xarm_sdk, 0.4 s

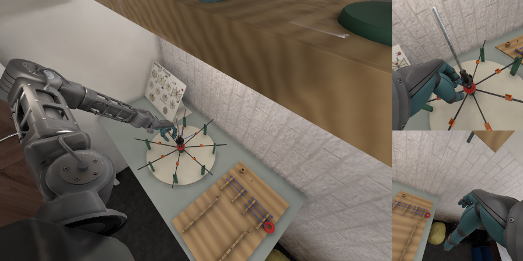R 362 -49 1300, 0 0 -100, 100 0 0, 96, tips 15 -12 123, 21 106 124, 4 106 125, -13 107 122. L 266 601 937, 7 -22 -97, -95 -32 0, 21, tips 15 -29 125, 23 -65 126, 6 -64 125, -10 -40 65. Base. Camera 190 70 1641, 25 58 -78, 92 -40 0
right.set_servo_cartesian([361.6, -48.9, 1300.1, -179.9, 0.0, 90.0])
right.set_gripper_position(850)
right.move_thumb(15.0, -12.1, 123.1)
right.move_index(21.1, 105.7, 124.2)
right.move_middle(4.0, 106.3, 125.3)
right.move_ring(-12.5, 106.7, 121.6)
left.set_servo_cartesian([265.7, 601.2, 937.5, 179.9, -13.1, -71.6])
left.set_gripper_position(185)
left.move_thumb(15.0, -28.8, 124.5)
left.move_index(23.3, -64.9, 125.6)
left.move_middle(5.9, -64.5, 125.3)
left.move_ring(-9.7, -39.8, 65.3)
base.move(0.0, 0.0, 0.0)

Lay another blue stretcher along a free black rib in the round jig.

right.set_servo_cartesian([361.9, -49.1, 1300.5, -180.0, 0.0, 90.0])
left.set_servo_cartesian([264.5, 490.0, 953.4, 180.1, -8.5, -71.5])
left.move_thumb(15.0, -28.1, 124.5)
left.move_index(23.3, -65.0, 125.5)
left.move_middle(5.8, -64.6, 125.3)
left.move_ring(-9.8, -39.8, 65.4)
